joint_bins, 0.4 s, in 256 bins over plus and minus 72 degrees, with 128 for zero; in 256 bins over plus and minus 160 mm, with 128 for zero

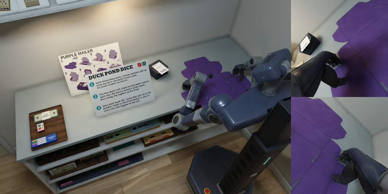R joints 9 25 6 108 5 -105 -13, 470 -273 19, -14 0 -99, 99 -1 -14, 50, tips 15 14 125, 22 79 126, 4 79 125, -12 80 122, -28 81 109. L joints 33 40 -61 108 21 -101 39, 470 123 18, -14 -1 -99, -99 -1 14, 48, tips 15 -15 125, 21 -77 125, 4 -79 125, -12 -80 122, -28 -81 109. Torso joints 483. Base. Camera -450 803 1290, 60 -21 -77, -35 -94 -1

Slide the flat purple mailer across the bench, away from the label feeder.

128 127 128 128 128 129 128 124 128 128 128 127 128 127 128 128 128 128 128 128 128 128 128 129 127 127 128 128 128 128 127 128 128 128 128 126 129 128 128 128 128 128 128 128 128 128 129 128 128 128
